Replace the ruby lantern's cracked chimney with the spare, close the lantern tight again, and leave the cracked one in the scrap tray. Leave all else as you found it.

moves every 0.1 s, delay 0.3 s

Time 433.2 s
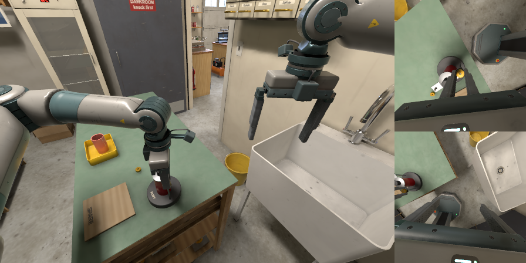C536 R555568333500600500600500493128e630514296 L474615329500600500503500400024e390545330

L499499499500571500500
L499499499500571500500e499503500
L499499499500571500500
L499499499500571500500
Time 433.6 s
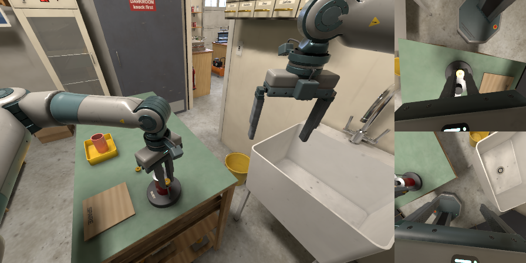C536 R555568333500600500600500493128e630514296 L474614329500600500428500430024e390547330

L499499499500571500500e501507501
L499499499500571500500
L499499499500571500500e500503500
L499499499500571500500
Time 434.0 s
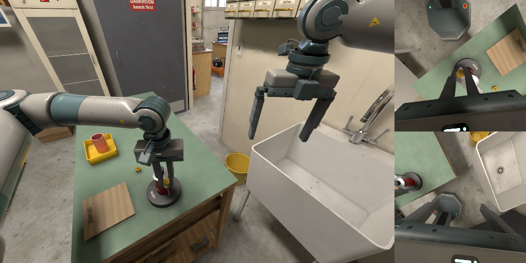C536 R555568333500600500600500493128e630514296 L474614329500600500401500516024e389549330

L499499499500567500500
L499499499500548500500
hold
hold
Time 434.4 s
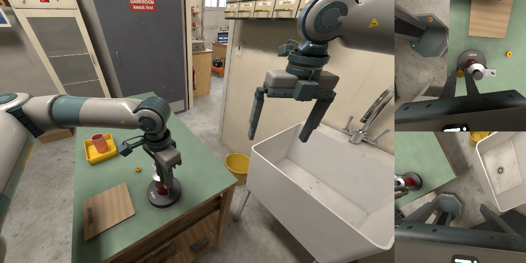C536 R555568333500600500600500493128e630514296 L474614329500600500437500578024e390550331

hold
hold
L499499499500477500510
L499499499500454500508
